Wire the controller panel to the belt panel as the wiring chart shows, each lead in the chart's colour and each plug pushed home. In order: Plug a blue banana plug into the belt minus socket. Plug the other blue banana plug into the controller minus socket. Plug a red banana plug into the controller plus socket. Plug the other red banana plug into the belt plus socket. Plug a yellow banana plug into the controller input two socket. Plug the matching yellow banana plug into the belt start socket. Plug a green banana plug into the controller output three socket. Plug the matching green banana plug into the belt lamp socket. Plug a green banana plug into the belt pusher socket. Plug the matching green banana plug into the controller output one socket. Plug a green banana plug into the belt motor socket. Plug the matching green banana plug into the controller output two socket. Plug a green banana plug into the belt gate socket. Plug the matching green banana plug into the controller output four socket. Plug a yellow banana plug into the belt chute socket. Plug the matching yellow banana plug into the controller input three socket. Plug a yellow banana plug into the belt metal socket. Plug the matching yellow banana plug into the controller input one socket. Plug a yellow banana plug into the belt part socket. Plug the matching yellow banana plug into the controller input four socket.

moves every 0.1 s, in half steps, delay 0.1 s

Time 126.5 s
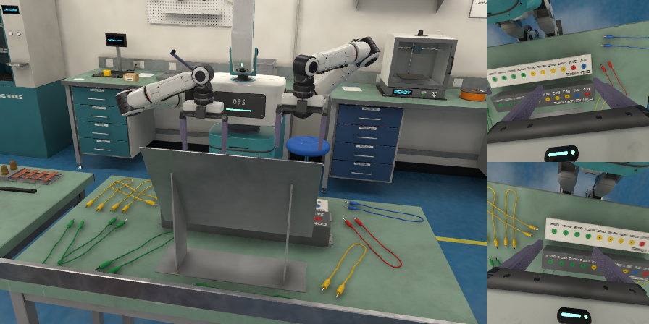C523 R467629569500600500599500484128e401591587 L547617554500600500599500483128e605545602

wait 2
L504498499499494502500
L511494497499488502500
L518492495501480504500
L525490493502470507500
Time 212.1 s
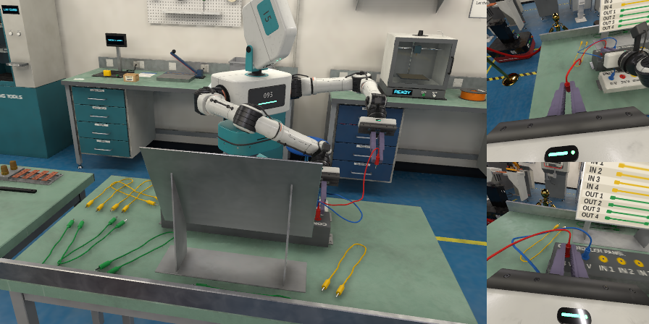C523 R562658519485541410401501517013e505597566 L621634570486560422401500517012e635590697

R499524502
R499526502
R499530502
R501504498502500501500
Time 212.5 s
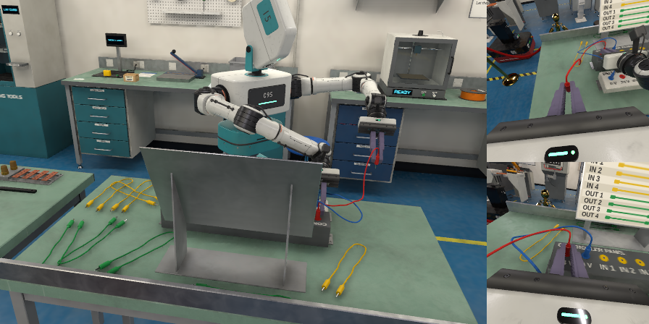C523 R562659519485540410401501517013e506598566 L621634570486560421401500517012e635590697

R500504500506500500500
hold
R500504500
hold
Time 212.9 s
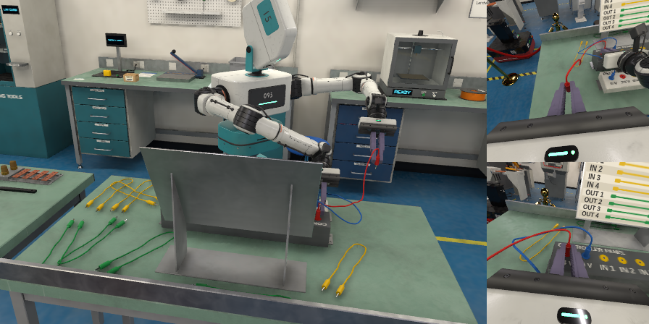C523 R562659518485542410401501517013e505598566 L621634570486561422401499517012e635590697

hold
R500500500500500500500
hold
hold
hold
R500500500500500500515
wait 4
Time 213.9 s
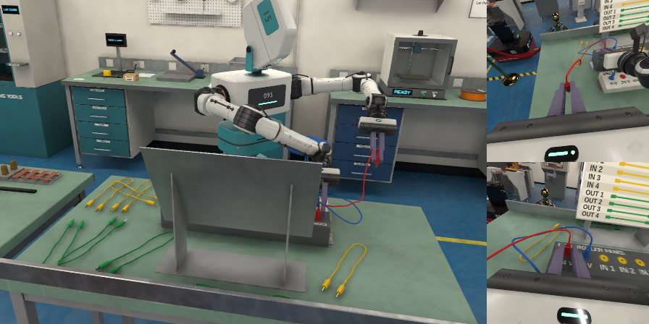C523 R562659518485542410401501517027e505598566 L621634569486561422401499517012e635590697

hold
hold
R500500506504500499500
R504498516513500500500
R506492529520500497500
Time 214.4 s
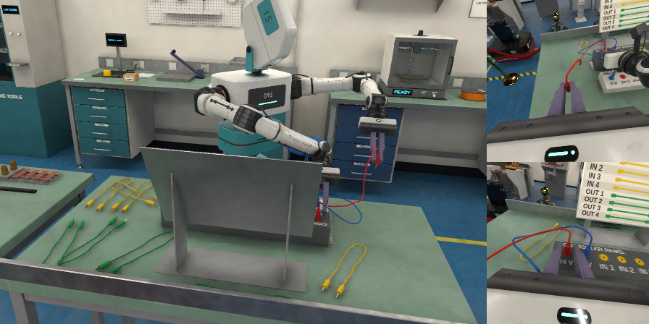C523 R562659520485545412401500517028e505597566 L621634569486561422401499517012e635590697

R508484544526500495500
R509478555535500494500
R511478564542500493500
R513476570546500493500 L488500497
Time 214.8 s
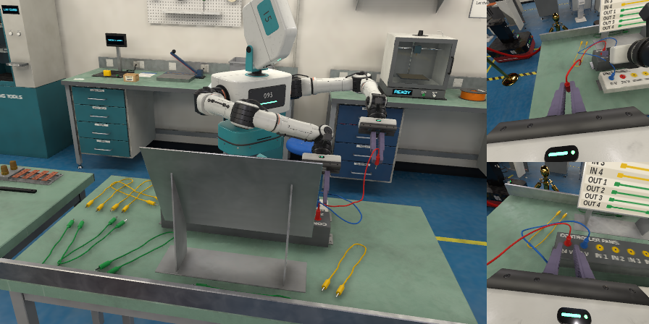C523 R564655530487563424401500517028e502593565 L621634569486561422401499517012e635590697

R513472570548500491500 L473500494
R510456559540500493500 L443498488
R505436539526502495500 L416498482
R498422520515502498500e493446508 L397496476
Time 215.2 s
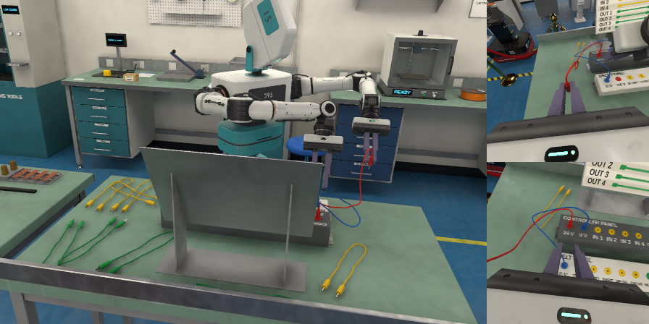C523 R566644544492585448401501517028e498586563 L609634567486561422401499517012e634587693

R488414505506500500505e484428512 L388498476
R463422491e462432503 L384500476
R433444480e433442493 L385500474
R410462472500500500497e411462484 L385500473
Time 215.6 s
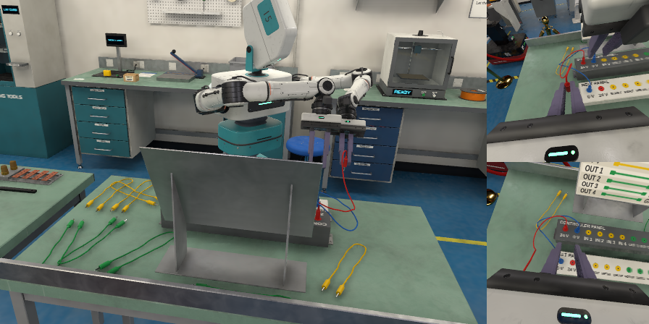C523 R558628543492586450401500517033e489572564 L585633561487561422401500517012e629583679

R395474467e397482480 L386504475
R389478465e391498481 L400522479
R389478467e393504487 L416544482
R393480468e397510495 L436566485
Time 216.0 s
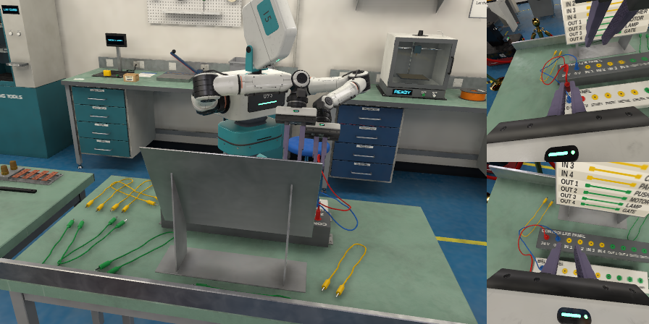C523 R538623537493587450401501516030e471570560 L564637556487561422401500517012e624584667

R396482470e403510503 L451582490
R417484476 L468582495
R444488484 L482570497
R471494492 L494556500
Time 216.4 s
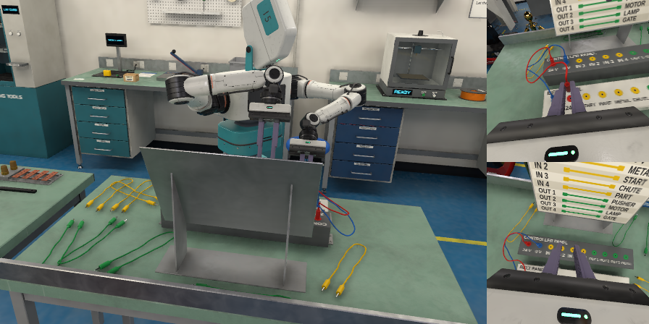C523 R518620531493587451401501516030e450572560 L555653554486560421401499517012e619595657

L500540500
L500524500
L500510500
hold
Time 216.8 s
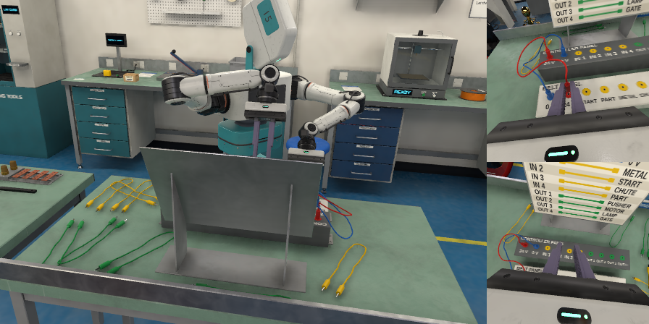C523 R515619530492587451401500517030e447573561 L554661554486560421401499517012e618603656

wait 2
L502502501
L505502497e500494500
L506502495
hold
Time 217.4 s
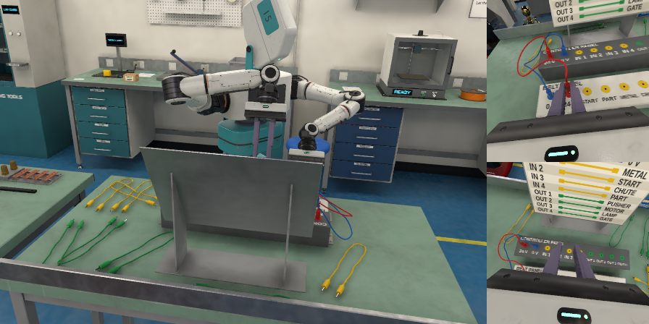C523 R516619530492587451401500517030e447573561 L555661553486560421401499517012e618603656

L500504500
L500506500
L500508500
L500510500
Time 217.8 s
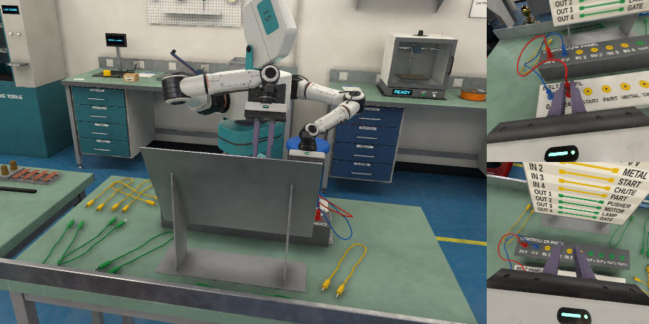C523 R515619530492587451401500517030e447573561 L555662553486560421401499517012e618603656

L500510500
L500510500
L500514500
L500520500
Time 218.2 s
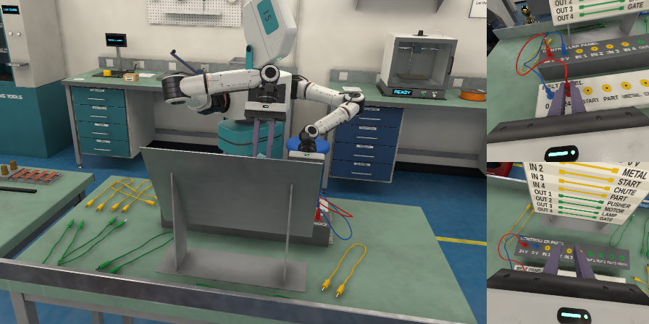C523 R515619530492587450401500517030e447573561 L555663553486560421401500517012e618605656

L502524501
L501518498
L501516498
L501520498
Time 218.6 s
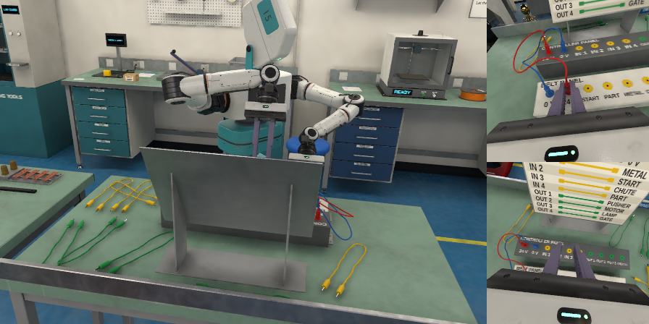C523 R515619530492586450401500517030e447573561 L555666554486560421401500517012e618607656

L501522498
L501524498
L501524498
L501528498
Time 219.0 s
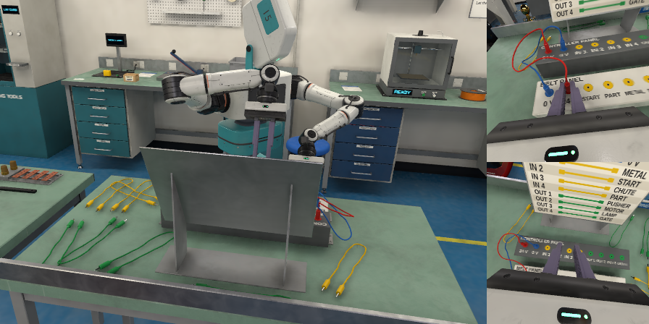C523 R515619530492586450401500517030e447573561 L555667554486559421401500517012e618608656

L501502498502500501500
hold
hold
hold
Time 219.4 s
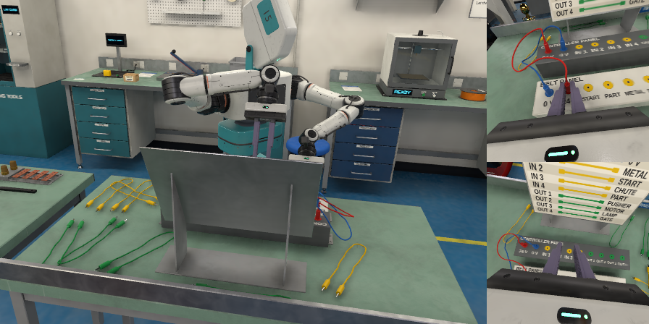C523 R515619530492587451401500517030e447573561 L555667554486560421401499517012e618608656

hold
hold
L500500500
hold
hold
hold
L500500500500500500515
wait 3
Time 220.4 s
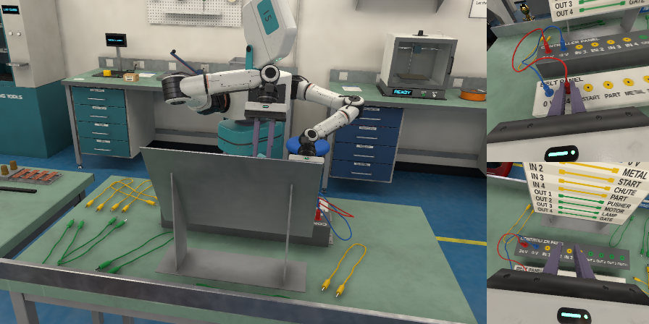C523 R515619530492587451401500517030e447573561 L555667554486560421401500517012e618608656

hold
R499502498501494504500 L501498504504500499500
R499504498503486511500 L503492511511500497500
R495506494504476522500 L507482527520500495500
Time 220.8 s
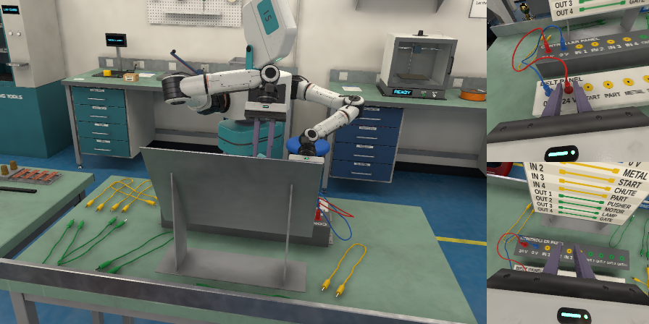C523 R515619530491587451401498514030e447573561 L555667554487562422401500517027e618605656

R493510490506464531500 L508474542531500494500
R493512488508456538500e513492500 L513468556540500493500
R491512487509452540500e517480505 L512462564546500493500
R493510488512452539500e515482505 L512456566546502493500
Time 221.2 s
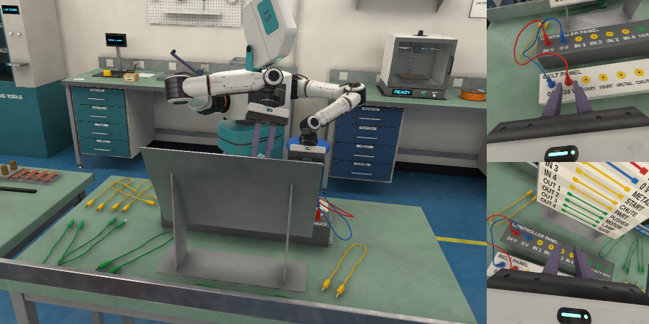C523 R514622527484586452405474485030e450570561 L558661564490579439401500516027e617587656

R491510487512452539500e515494500 L511448564543504494506
R492512485513452539500e517496499 L511430541523510499500
R492512485515452540500e520484504 L514410510499516504500
R493510488515452540500e519480506 L517394484478520510500
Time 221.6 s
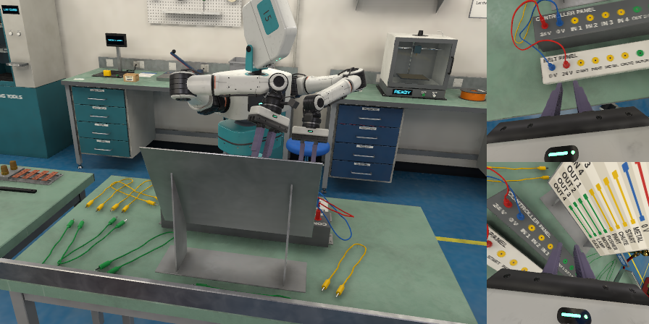C523 R512624525477585452424454454030e453569561 L560650575490591459402499520027e616579658

R493510490518452539500e520488504 L517386472465522513506
R491512487520454539500 L516384465461520513497
R492512485520454539500 L516386465459520513500
R491512487522454540500 L514406473466516511500
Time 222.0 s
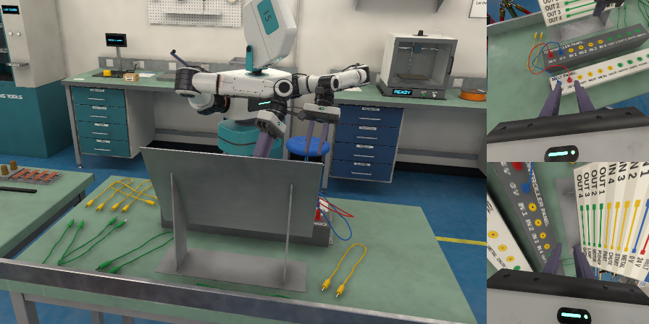C523 R510626522467583454468444423030e459567561 L564622569474576440407498537033e625579672

R491512487522454538500 L509436482477510508500
R491512487525456536500 L503466488488506505500
R491512487526456539500
R493510488527456537500
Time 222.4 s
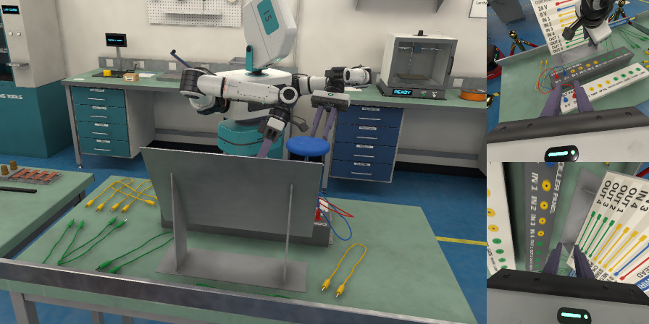C523 R508629519459580456511457411030e463568561 L565610566466565432410500544030e627581674

R493510488527456537500
R491510487529458536500 L499500502
R491510487529460536500
R495508490523468528500
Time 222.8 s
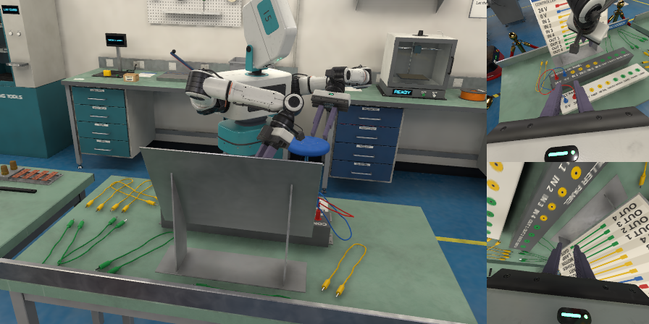C523 R507631516451577458549484414030e468569560 L565610566466565432410500544030e627581675

R495506494515478519500
R497502497507488510500 L500500500
R501502498503494503500
hold
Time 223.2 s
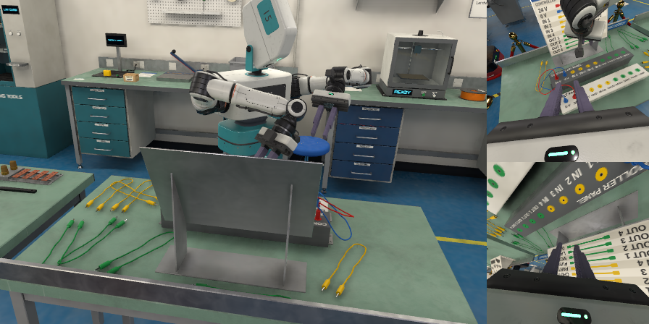C523 R506632515447574458562500422030e469569560 L566610566466565432410500544030e627581675

R500500500
hold
B504500506
B514500520
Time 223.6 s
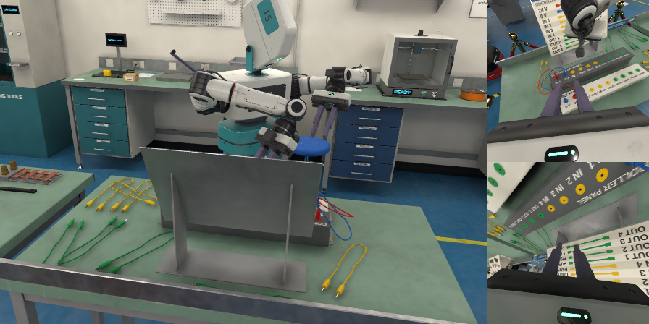C523 R506632515448575458563500422030e469569560 L566610566466565432410500544030e627581675

R504500499 B526501538
L507504498500500500500 B535502552
R506502500 B541502560
L504500501 B543502563
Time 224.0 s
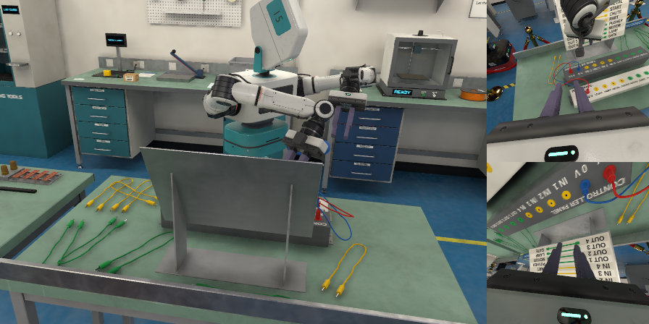C523 R541632506455575451573500432030e497569546 L592610566477565427405500530030e636581683

B540502560
L500500500 B534502551
B524501536
B512501519
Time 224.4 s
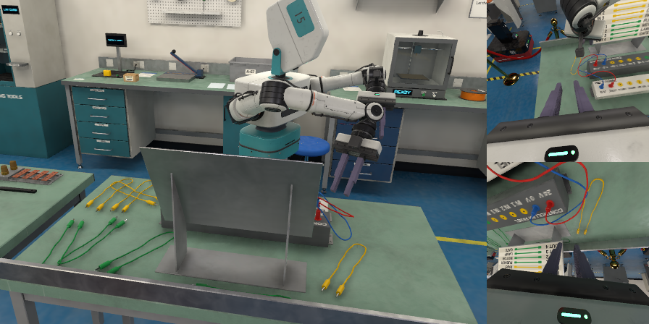C523 R575633503462574445582500443030e523570537 L617610569488565425401500516030e643581691

L494498500
R494498500 L494498500
hold
L501500498
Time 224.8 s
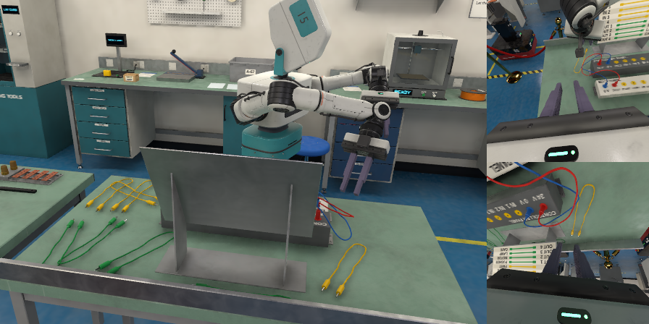C523 R578632503463574444583500445030e530569535 L619610570489565424401500514030e644581693

hold
R500500500
hold
hold
R497502482
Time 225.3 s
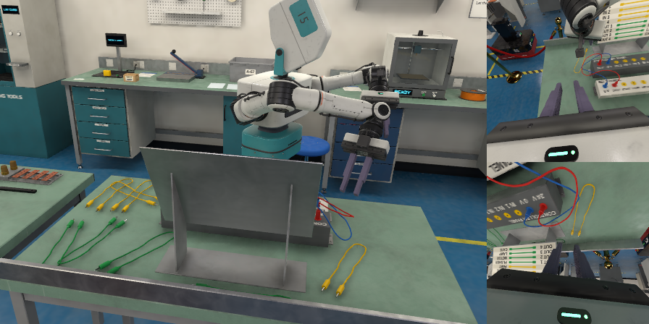C523 R579632503463575444584500445030e529569535 L619610570489565424401500514030e644580693

R491508460
R483520430 L501500498
R478534410500498500500
R480554406
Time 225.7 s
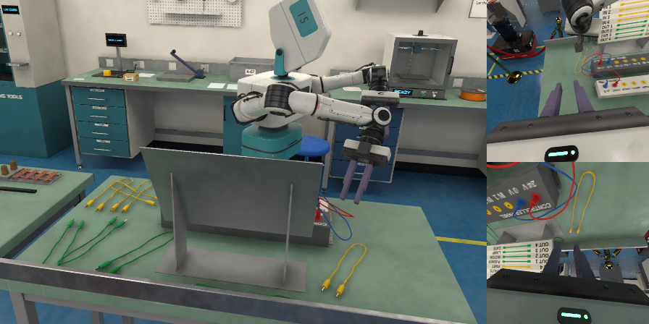C523 R576635492463575445583500445030e528572533 L620610570489565424401500514030e644580693

R480574411
R482586413498498499500
R483590416498496499500e500560485
R484590420e503564488
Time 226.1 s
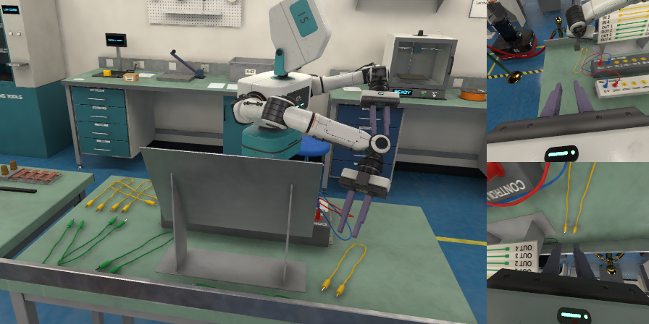C523 R572654470464574444584501446030e527584529 L620610570489565424401500514030e644581692

R484584427
R489562445
R496540465
R499520483
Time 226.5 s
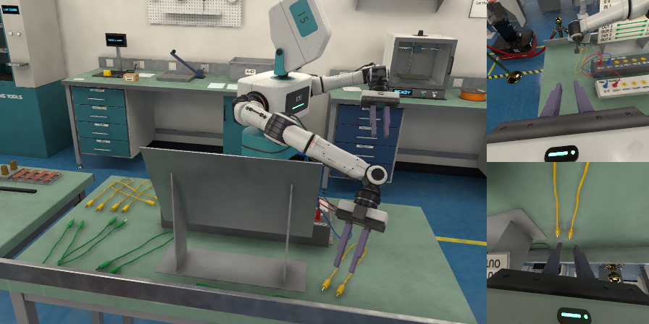C523 R569668459464574444584501446030e529593528 L620610570489565424401500514030e644580692

R500508494
hold
hold
R500508500500498500500
R500520500
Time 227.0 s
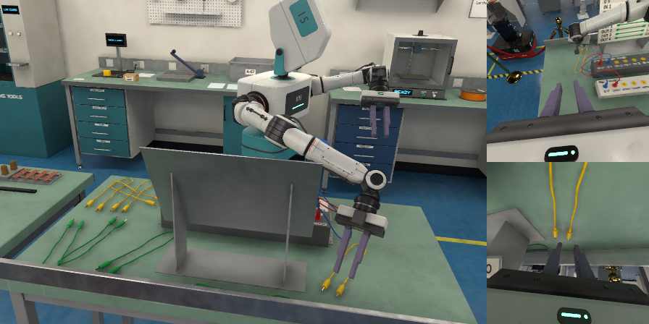C523 R569669457464574443585500447030e530595529 L620610570489565424401500514030e644580692

R502532501
R502538501
R502536501
R502530501
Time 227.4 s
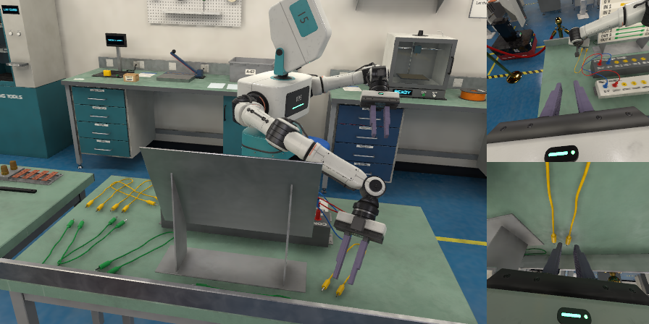C523 R569677457465574443585500447030e532599529 L620610570489565424401500514030e644580692

R500520500
R500512500
hold
R500500500501500498470
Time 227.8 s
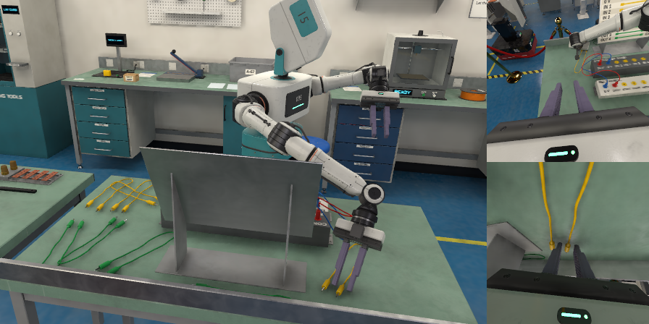C523 R569680457465574443585500447030e532601529 L620610570489565424401500514030e644580692

R500500500
R500500500500500500500
hold
hold
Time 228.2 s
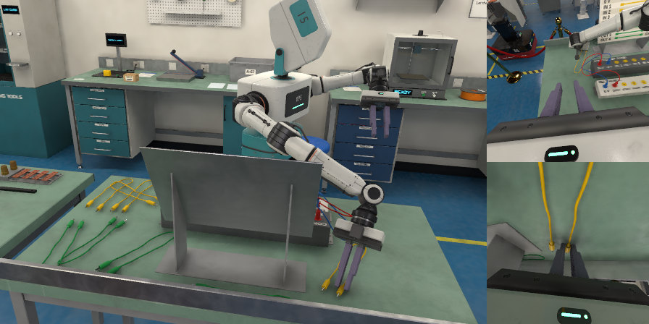C523 R569680457465575443585500447013e532601529 L620610570489565424401500514030e644580692

hold
R500498500
R500486500
R500470500
R504444507499498498500
